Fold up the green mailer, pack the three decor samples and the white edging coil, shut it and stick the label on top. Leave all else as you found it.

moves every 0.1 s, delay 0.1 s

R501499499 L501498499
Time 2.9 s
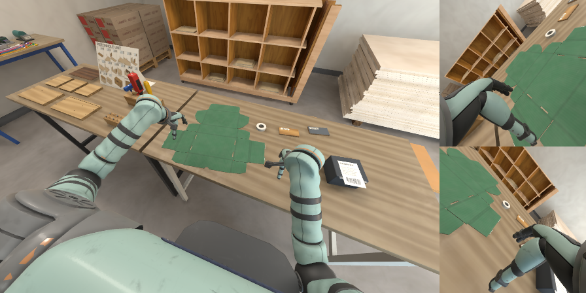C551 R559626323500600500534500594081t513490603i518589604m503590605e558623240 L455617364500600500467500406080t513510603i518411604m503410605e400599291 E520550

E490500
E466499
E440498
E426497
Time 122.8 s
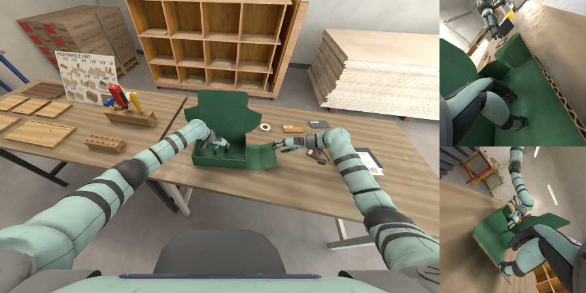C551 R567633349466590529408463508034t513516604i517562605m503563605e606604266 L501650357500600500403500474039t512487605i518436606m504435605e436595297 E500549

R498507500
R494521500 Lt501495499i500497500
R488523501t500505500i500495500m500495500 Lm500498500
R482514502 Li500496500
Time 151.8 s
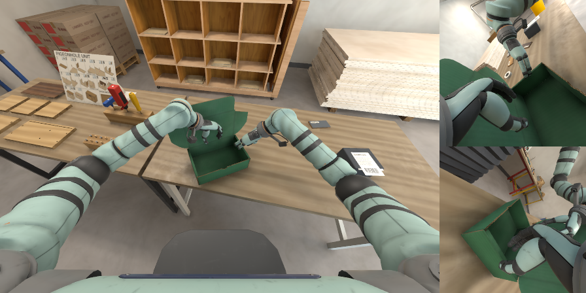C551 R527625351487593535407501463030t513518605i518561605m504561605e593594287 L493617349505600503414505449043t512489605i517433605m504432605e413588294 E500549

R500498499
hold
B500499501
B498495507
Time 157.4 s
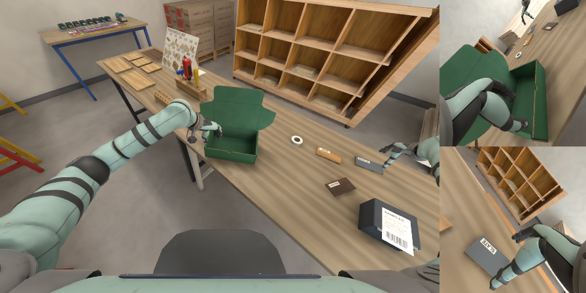C551 R679634338499600500551500586081t512492604i518585606m504586605e625581258 L493617350504600503414505449043t512489605i517433605m504432605e413588294 E500549

hold
hold
hold
R498498500
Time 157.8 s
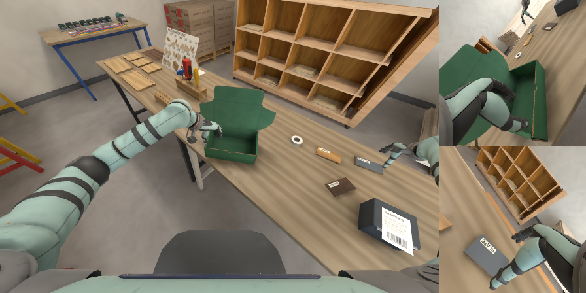C551 R679634338500600500551500586081t512492604i518585606m504586605e625581259 L493617350505600503414505449043t512489605i517433605m504432605e413588294 E500549

R497497500
hold
hold
hold
R497516503501498499500
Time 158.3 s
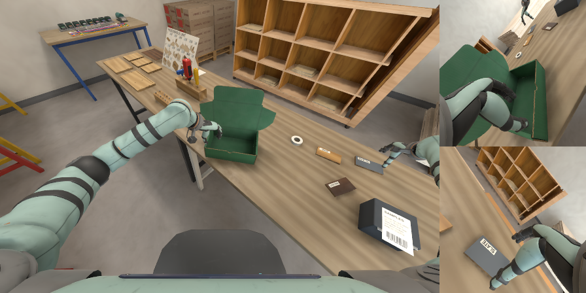C551 R678633338500600500551500586081t512492604i518585606m504586605e625581258 L493617350505600503414505449043t512489605i517433605m504432605e413588294 E500549

R496532507503496498500t500502501i500500499m500498500
R497531506502496498500t500503501m500499500
R498522503501498499500t500515503i500493502m500495501
R498516500t500502500i500500499m500497500
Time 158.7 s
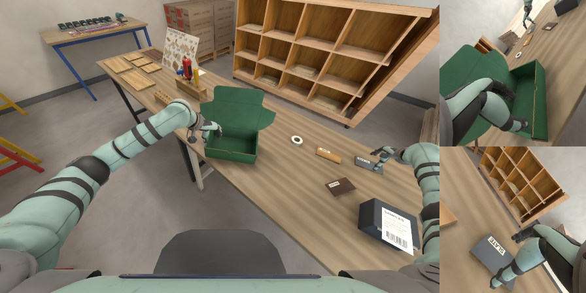C551 R677646341501600502547497588077t513494605i518582606m504585605e620585266 L493617350504600503414505449043t512489605i517433605m504432605e413588294 E500549

R498513498t500509501i500498500m500497500
R498506498t500495498i500506498m500500499
Rt500499500i500501500m500499500
R499500498t501510501i500494501m500495500
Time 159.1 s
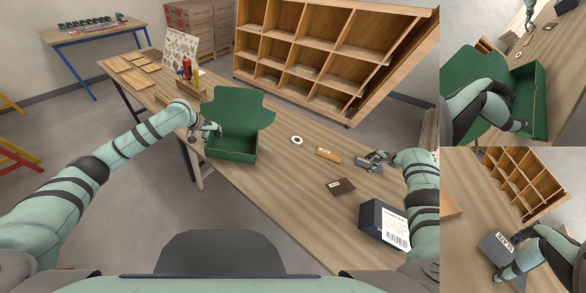C551 R677650341501600503547497588069t512500605i518581606m504582605e618584271 L493617350505600503414505449043t512489605i517433605m504432605e413588294 E500549

Rt501524500i500483501m500490500
Rt502536497i499477500m500487499
R499500499t502535495i499481498m500490499
Rt502531494i499481498m500492499
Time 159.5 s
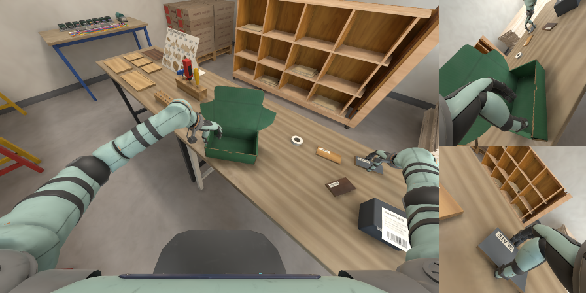C551 R678650341501600502547497588054t512507606i518572607m504574605e618584272 L493617350505600503414505449043t512489605i517433605m504432605e414588295 E500549

Ri500481497
R499496498t503531493i500480497m500491499
R498489496i500480497
R496479490i499479497
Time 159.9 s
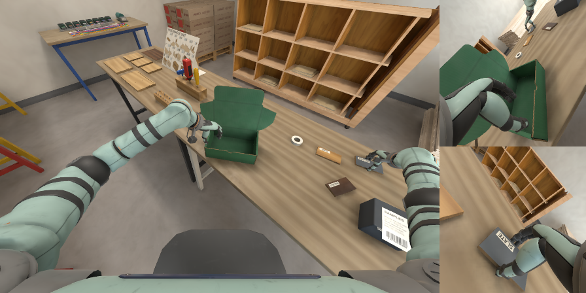C551 R677650341502600502547497588052t512508606i518573606m504573605e619585266 L493617350505600502414505449043t512489605i517433605m504432605e413588294 E500549

R490470481
R486466476
R485466476
R489474482
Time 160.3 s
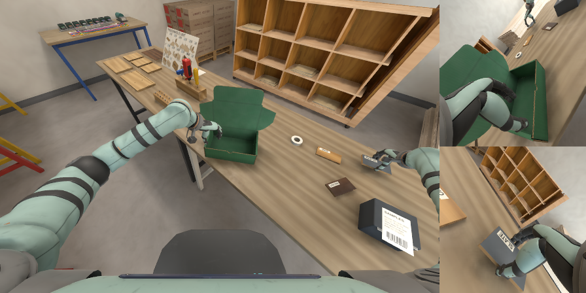C551 R673638333502600503547496588052t513508605i517573606m503573605e627584245 L493617350505600503414505449043t512489605i517433605m504432605e412588294 E500549

R494487492
hold
hold
hold
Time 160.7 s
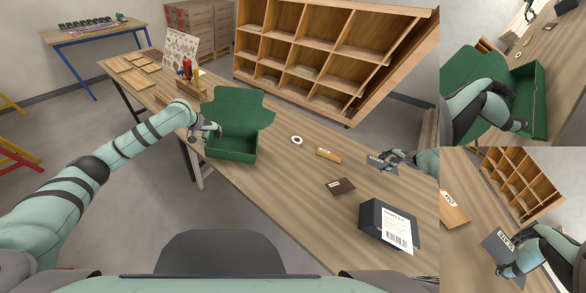C551 R671633330502600503547497588052t513508605i517573606m503573605e629583242 L493617350505600503414505449043t512489605i517433605m504432605e413588295 E500549

hold
R499497497
R500496497
R500497498
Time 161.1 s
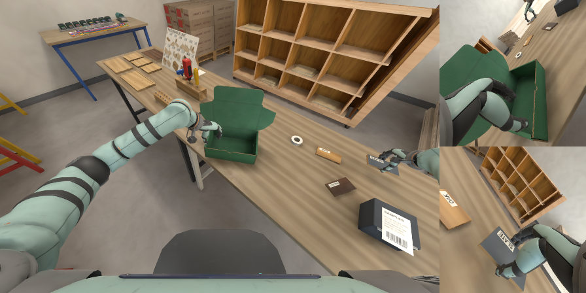C551 R671633330502600503547497588052t513508605i517573606m503573605e629582242 L493617350505600503414505449043t512489605i517433605m504432605e413588294 E500549

hold
hold
hold
B501501499
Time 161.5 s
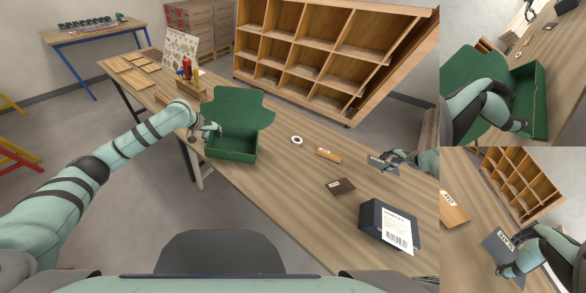C551 R672633330502600503547497588052t513508605i517573606m503573605e629582242 L493617350504600503414505449043t512489605i517433605m504432605e413588294 E500549

B507507490
R498497499 B517517474
B527527458
B533532450
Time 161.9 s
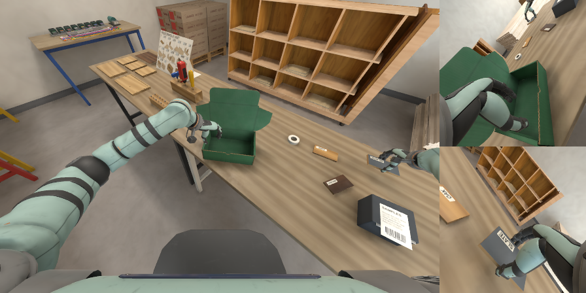C551 R670634331501600503547496588052t513508605i517573606m503573605e628582245 L491616351504600503414505449043t512489605i517433605m504432605e411588294 E500549

B533532451
B528527459
B517517474
hold
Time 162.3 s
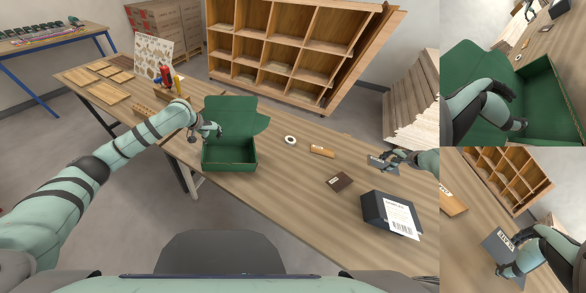C552 R673632329502600502547497588052t513508605i517573606m503573605e633582240 L494618349505600502414506449043t512489605i517433605m504432605e416588290 E500549

hold
hold
hold
hold
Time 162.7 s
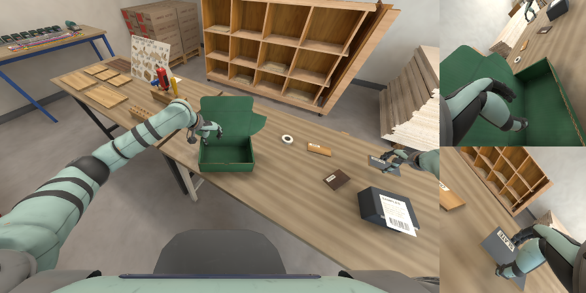C551 R671634330501600503547496588052t513508605i517573606m503573605e627582243 L492616350504600503414505449043t512489605i517433605m504432605e411588296 E500549

hold
hold
Rt501530493m500490498
hold
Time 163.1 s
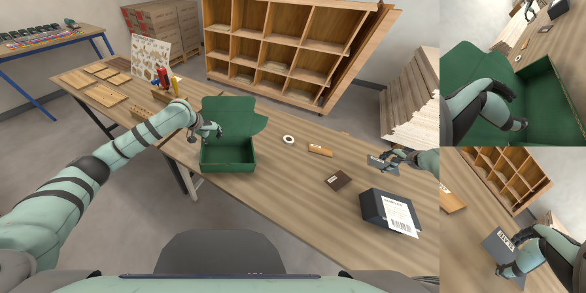C551 R672633329502600503547497588052t512508605i517573606m503573605e630582241 L493617349505600502414505449043t512489605i517433605m504432605e413588294 E500549

hold
R475496502500498500500 L496499499
R451494506500496500500 L492500500
R444494506499495500500 L490500500
